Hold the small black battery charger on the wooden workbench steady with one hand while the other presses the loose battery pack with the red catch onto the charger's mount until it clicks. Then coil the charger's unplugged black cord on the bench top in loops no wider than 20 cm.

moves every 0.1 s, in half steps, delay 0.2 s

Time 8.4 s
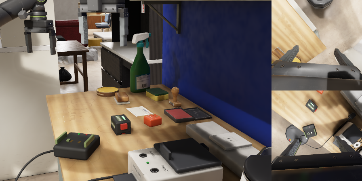C516 R479531465500600500589500455110e477439402 L406553570500600500411500545110e355522523

R497496495 L497498499
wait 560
R495502494502500499500
R495514489504498498500
R493530486505494497500
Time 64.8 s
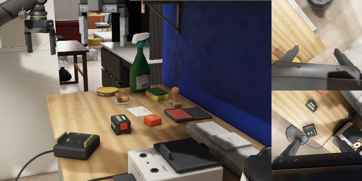C516 R479531465500600500589500455110e477439402 L406553570500600500411500545110e355522523

R491544482509492496500 L496498497
R485554478513492494500
R478560477515490495500
R472562478520490495500
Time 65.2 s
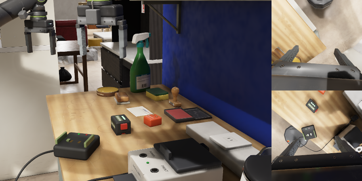C516 R477541463503600507592500460110e478447397 L406553570500600500411500545110e355522523

R466560479523490493500
R458554478523490493500
R456544481523492493500
R455532484524494491500
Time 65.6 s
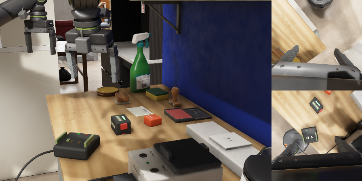C516 R470556458506597524595502468110e473463383 L406553570500600500411500545110e355522523

R456520486523494491500
R460512486521496492500
R468506489516498492500
R474502492513498494500
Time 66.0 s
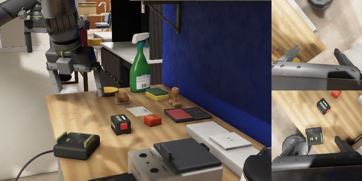C516 R461561455510591541596501472110e461475370 L406553570500600500411500545110e355522523

R482500495509498496500
R491500495
R495498498
hold
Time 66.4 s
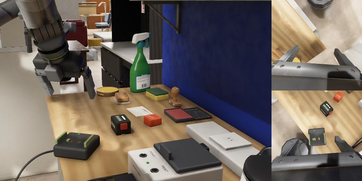C516 R457562454513587547596500473110e455478365 L406553570500600500411500545110e355522523

hold
hold
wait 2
R496496497
R495496498
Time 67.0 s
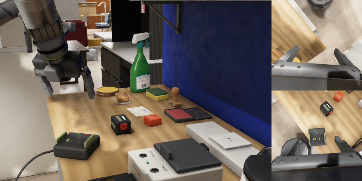C516 R457562454513587547596500473110e455478365 L406553570500600500411500545110e355522523

hold
hold
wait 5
R496504497e504504503 L497506499e501506502
R496518497e504518503 L497520499e501520502
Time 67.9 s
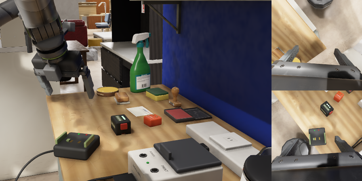C516 R457562454513588547596500473110e455478365 L406553570500600500411500545110e355522523

R497534499e501536502 L496534497e501532502
R498546501e492556497 L497546499e500540500
R497552499e486566493 L497550499e500542500
R497546499e492556497 L497546499e500542500
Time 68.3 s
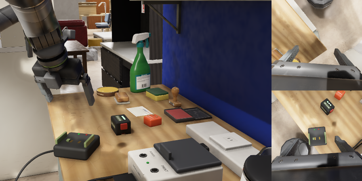C516 R457569454513587547596500473110e454486364 L406561570500600500411500545110e355529523

R497540499e501544502 L496540497e501538502
R497538499e504538503 L496538497e501538502
R497538499e504538503 L496538500e501538502
R497538499e504538503 L497538499e501538502
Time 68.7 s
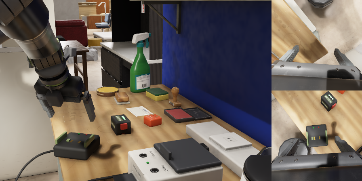C516 R457580454513587547596500473110e453498364 L406571569500600500411500545110e355539523

R497532499e512524507 L497532499e502536504
R497518499e524502513 L497518499e504528505
Re516494510
hold
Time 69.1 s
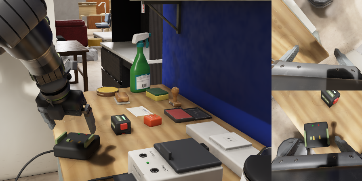C516 R457587454513587547596500473110e455503365 L406578570500600500411500545110e355547523

hold
hold
hold
hold
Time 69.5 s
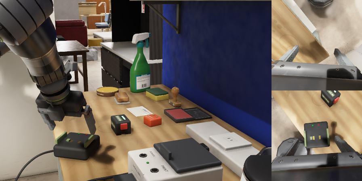C516 R457587454513588547596500473110e456502365 L406578570500600500411500545110e355547523

hold
hold
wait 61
R498502501 L497498499500494496500
R500510504 L498498501499488489500
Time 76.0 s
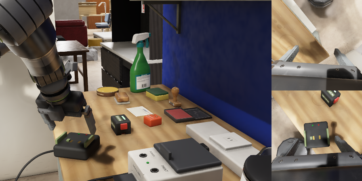C516 R457587454513588547596500473110e456502365 L406578570500600500411500545110e355547523

R500518509 L498500505496478482500
R499526512500498500500 L500500509493470477500
R501530515 L499500512491462471500
R501532517 L500500513488454466500
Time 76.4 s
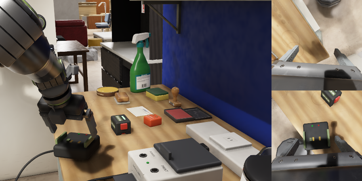C516 R457591456513587547596500474110e449514363 L407578571512599498405512530110e351550524

R501532517 L500500513484452468500
R501530517 L500498513481454469500
R502524514 L500498513477454471500
R501520511500500500475 L498498514472454474500
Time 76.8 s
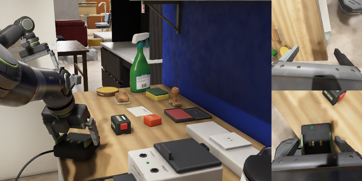C516 R458598460512587547597500474110e441530365 L407578574537593495407537493110e343556526

R499514507 L497498512468456475500
R499506503 L497498512465458477500
R500502500 L497496512463460478500
L497498512460462481500
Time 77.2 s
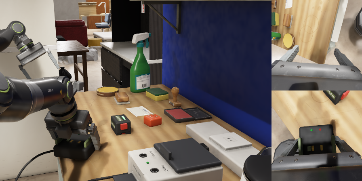C516 R459602462512587547597500474100e437536367 L407578577556582490425546452110e334559529

L497498512458462482500
L497496512456462483500
L496496511454466487500
L496496511454468487500
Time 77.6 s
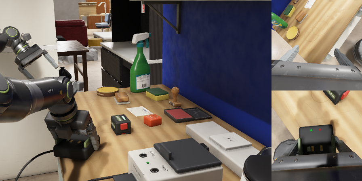C516 R459602462512587547597500474100e437536367 L407577580570569485450533420110e327561532

L496496511459472489500
L496498506464476490500
L498498505474482492500
L497498504484490494500
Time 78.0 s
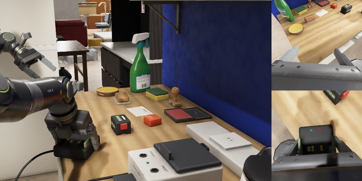C516 R459602462512587547597500474100e437536367 L407577583579557480471507404110e322561535

L498498501492496497500
L497498499
hold
hold
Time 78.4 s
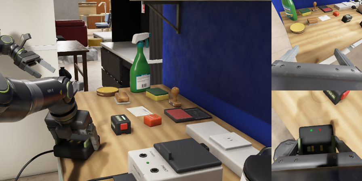C516 R459602462512587547597500474100e437536367 L407577583582554480476500403110e321561535

hold
hold
L496498497
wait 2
L497498499
hold
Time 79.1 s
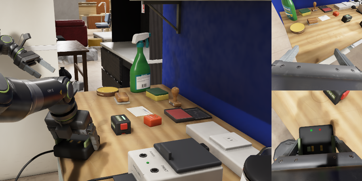C516 R459602462512588547597500474100e437536367 L407577583582554480476500403110e321561535

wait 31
R497500499
hold
hold
hold
hold
hold
hold
hold
hold
hold
hold
hold
hold
hold
hold
hold
hold
hold
hold
hold
hold
hold
hold
hold
hold
hold
hold
hold
hold
hold
R496494502
R495486509
R492476524500496500500
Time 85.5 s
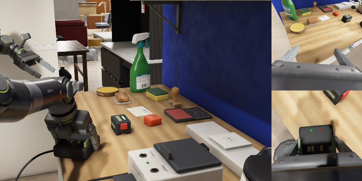C516 R459602462512588547597500474100e437536367 L407577583582554480476500403110e321561535

R483472539
R477470560502492499500
R473474577502488499500
R470482590500484500500
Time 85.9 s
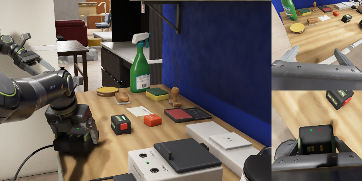C516 R457598469511588547597500476100e438544373 L407577583582554480476500403110e321561535

R470488596500482500500
R471492598500478500500
R470492596500474500500
R472494595502470499500
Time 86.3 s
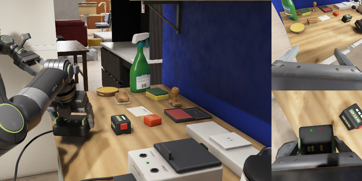C516 R451595490505588548599500489100e432565397 L407577583582554480476500403110e321561535

R473496597502466499500
R475496596500464500500
R475494596500462500500
R477494595500460500500
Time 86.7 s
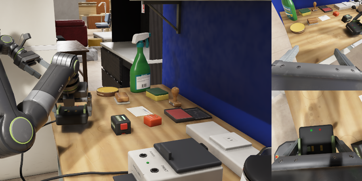C516 R446595512493588548599500514100e428574424 L407577583582554480476500403110e321562535

R479496594500458500500
R480496594502454499500
R480496594502452499500
R483498590500452500500
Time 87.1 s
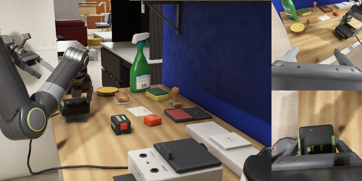C516 R441595534478588543589500546100e429573450 L407577583582554480476500403110e321562535

R484498587500452500500
R486500587502450499500
R489504583502450499500
R491506573502454499500
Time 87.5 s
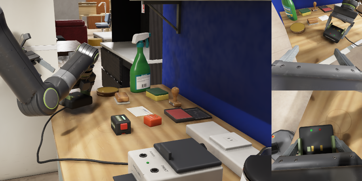C516 R438596555463588531565501576100e432563475 L407577583582554480476500403110e321562535

R494508563502458499500
R497512550501466497500
R498514537501474497500
R499512521502484499500
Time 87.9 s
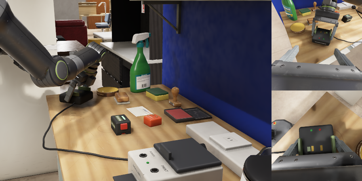C516 R437599571454587516534501594100e434546496 L407577583582554480476500403110e321562534

R499508507502494499510
R499504498499498498500
hold
hold
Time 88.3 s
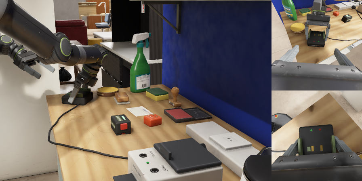C516 R436602576453587512524500597100e435535504 L406577583582554480476500403110e321562534

hold
hold
hold
hold
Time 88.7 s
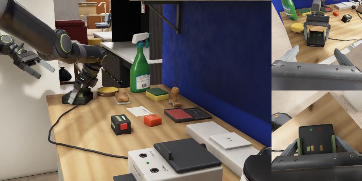C516 R437603577453588511524501597110e435535504 L407577583582554480476500403110e321562535

hold
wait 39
R501488493
R507476492
R515460489502500499500
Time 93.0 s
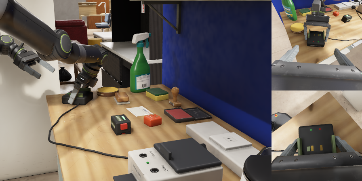C516 R437602576453588511524501597110e435536504 L406577583582554480476500403110e321562535

R520450486504500500500
R524448482513504498500 L503500496
R530448475521506497500 L505504496
R533456462529510495500 L511506495
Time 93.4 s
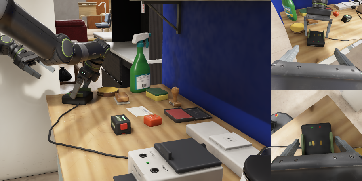C516 R441594575454588514525498597110e438542497 L407577583582554480476500403110e321562534

R537466451535514494500 L516510492
R540472439536518496476 L521514492
R546474425533524500500 L525520492
R549480412529526504466 L529522491501500502500
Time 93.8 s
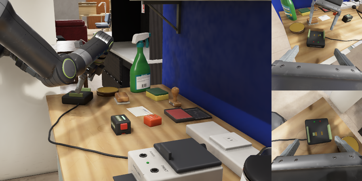C516 R449585566461584538533475591110e443557476 L410579582582554480476500403110e324561534

R550486405519526507500 L529522491
R551490403509526509500 L527522492
R553494402503526512500 L528522493
R552498400500526513500 L526520494
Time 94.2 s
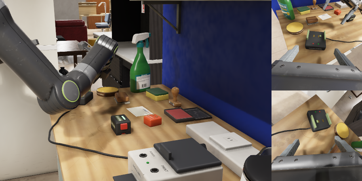C516 R460581546469575559550461577107e452562446 L416584581581555480476500403110e329560533

R551500398496526515500 L522518494
R551504398492528515500 L517514494
R551506398488530517500 L509508496
R549510399485532520500 L503504496
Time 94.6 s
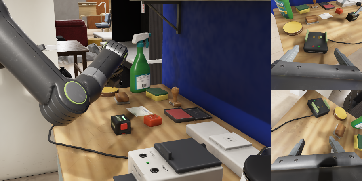C516 R472581523474573564569468565076e461553418 L423589579581555480476500403110e333558533

R549514399484536521500
R546516407485536520500
R541514418487532519500
R531512434489526514500
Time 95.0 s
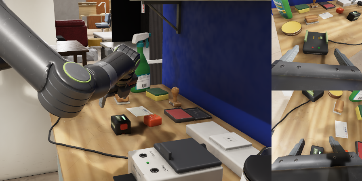C516 R483584501479576561587487547076e466538398 L424590579581555480476500403110e333558533

R521508455492518511500
R510504475495510507500
R502500490
hold
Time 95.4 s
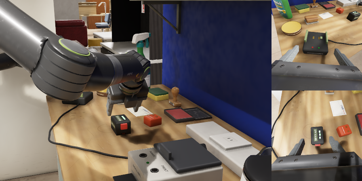C516 R490587488481578559595500531076e467530391 L424590579581555480476500403110e333558533

hold
hold
L497498499
hold
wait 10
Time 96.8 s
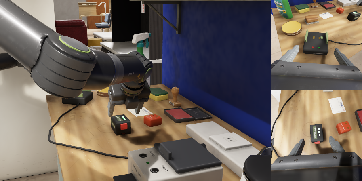C516 R490587488481578559595500530076e467530391 L424590579581555480476500403110e333558533

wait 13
R495502504 L499504498
R494508510 L504510498
R493518517499500498500 L510518497
R491524522 L516524497
R488530526 L521526497
R487532528 L522526494
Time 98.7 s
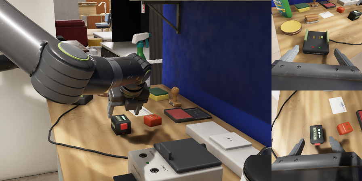C516 R489590491481579559595500530076e465537395 L426594579581555480476500403110e335556534

R490530525 L522522494
R490524520499498498460 L519516493
R492518515499498498460 L515508495
R493512508500500500460 L511506495
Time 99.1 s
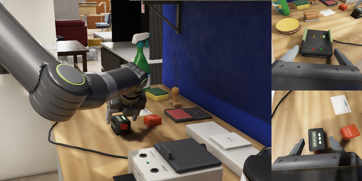C516 R487597497481579559595500531076e461546401 L432600578581555480476500403110e340551536

R495506504 L505502496
hold
R497496499500500500471
L496496497500500500475
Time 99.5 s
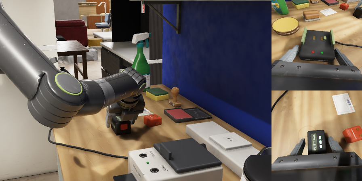C516 R487600499481579558595500531058e460549403 L434602577581555480476500403110e342549537

R497498499
L498496496
hold
hold
hold
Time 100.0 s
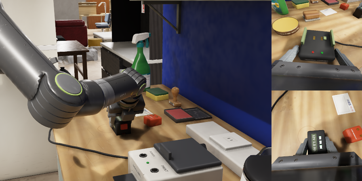C516 R486600499481579558595500531050e460549403 L434601577581555480476500403108e342549537

hold
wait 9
L494496496
hold
hold
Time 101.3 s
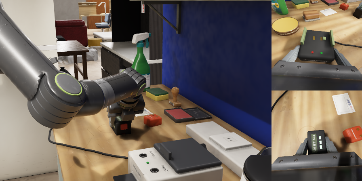C516 R486600499481579558595500531050e460549403 L434601577581555480476500403100e342550536

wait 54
R495488503
R493478508
R486464518502502499500
R479454530502504499500
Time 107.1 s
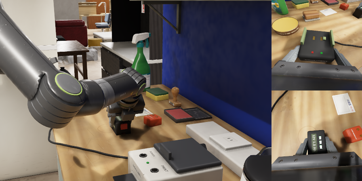C516 R486599499481579558595500531050e460548403 L434601577581555480476500403100e342550536

R471454545500510500500
R460458561500514500500
R454466575500518500500
R449474584500522500500
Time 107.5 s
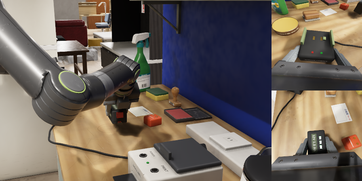C516 R481590508485579560597500525050e460551409 L434601577581555480476500403100e342550536

R446480588502524499500
R446482586502524499500
R446484586500524500500
R447488585500522500500
